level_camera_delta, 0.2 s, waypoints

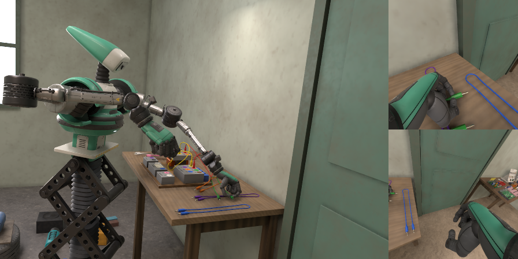R -75 277 1046, 11 96 27, 92 1 -40, 10, tips 17 29 106, 18 65 108, 7 44 74, -10 40 66, -21 39 59. L 227 538 1396, 8 87 -49, -98 -1 -18, 0, tips 17 -35 107, 19 -55 109, 7 -45 63, -10 -43 56, -22 -42 51. Base. Camera 545, 2 16 99, 100 -9 0

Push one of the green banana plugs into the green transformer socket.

R500500500500500500500t500500500i500501500m500500499r500500500l500500500 L503465504501501498501t503486492i503513491m500499500r500500500l500500500 B500500500
